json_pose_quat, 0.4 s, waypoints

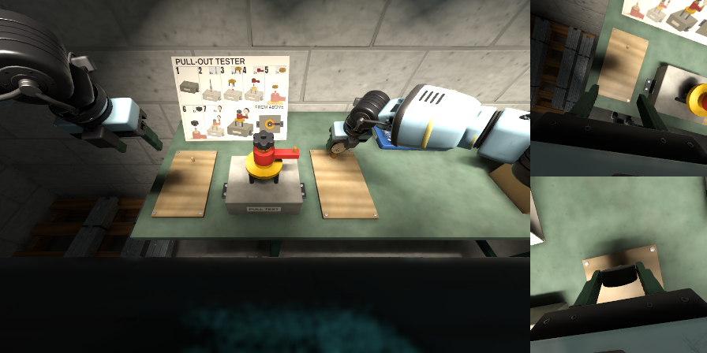R 619 -261 71, 36 0 -93, 0 -100 0, 59. L 429 276 253, 33 3 -94, 8 -100 0, 68. Base. Head 0 53. Camera 128 0 541, 60 0 -80, 0 -100 0
{"right": {"position": [0.619, -0.261, 0.071], "rotation": [0.002, -0.983, -0.001, -0.183], "gripper": 0.059}, "left": {"position": [0.429, 0.276, 0.253], "rotation": [0.006, -0.985, -0.038, -0.168], "gripper": 0.068}, "base": [0.000, 0.000, 0.000], "head": [0.000, 0.926]}

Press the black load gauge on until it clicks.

{"right": {"position": [0.619, -0.261, 0.080], "gripper": 0.045}}
